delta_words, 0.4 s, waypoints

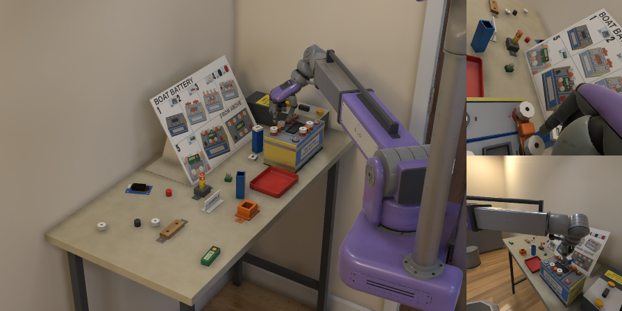R 163 1106 2132, 0 100 1, -97 0 -24, 12, tips 15 26 122, 15 69 123, 6 36 86, -8 31 78, -18 32 70. Base. Camera 1245, 0 50 86, 100 0 0

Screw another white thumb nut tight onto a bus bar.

R down 2 tipnear 1 ccw 41 close 7t500503500i500496500m500500500r499500499l500500500 B500500500
